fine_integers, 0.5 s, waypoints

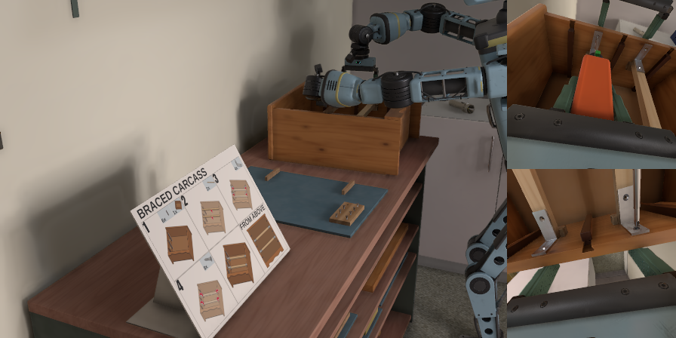R 571 -219 175, -1 -1 -100, 100 -7 -1, 110. L 647 -37 175, -6 -91 -41, -100 6 0, 42. Base. Camera 172 2102 750, 32 -88 -36, -94 -33 -2
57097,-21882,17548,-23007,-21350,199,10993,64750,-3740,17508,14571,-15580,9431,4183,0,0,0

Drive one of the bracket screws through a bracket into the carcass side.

57193,-21034,17543,-23052,-21296,-153,10989,64184,-5749,17517,14384,-15707,9443,3185,10,-12,-1
